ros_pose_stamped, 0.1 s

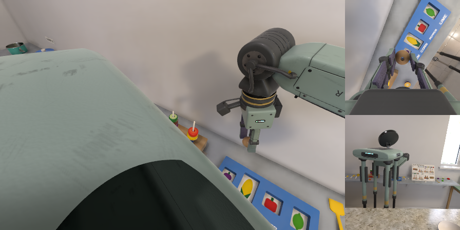R 526 159 197, 17 -16 -97, -68 -74 0, 35. Base. Camera 202 68 551, 40 59 -70, 83 -56 0
pose: {position: {x: 0.5261, y: 0.1593, z: 0.1966}, orientation: {x: 0.926, y: -0.361, z: 0.107, w: 0.043}}
gripper: {position: 0.0351}
base: {forward: 0.0000, left: 0.0000, turn_left: 0.000}

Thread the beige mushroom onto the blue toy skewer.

pose: {position: {x: 0.5109, y: 0.2154, z: 0.1986}, orientation: {x: 0.929, y: -0.353, z: 0.108, w: 0.038}}
gripper: {position: 0.0001}
base: {forward: -0.0001, left: 0.0000, turn_left: 0.000}
